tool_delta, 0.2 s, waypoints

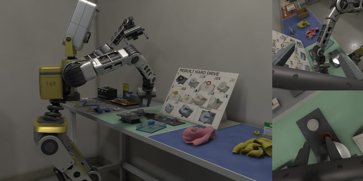R 53 395 1897, -13 89 44, 96 -1 29, 39. L 12 1 1922, 30 53 -79, -92 39 -8, 110. Base. Camera 1259, 0 16 99, 100 0 0

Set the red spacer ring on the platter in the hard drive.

R508522517503495495500 L500500500 B500500500
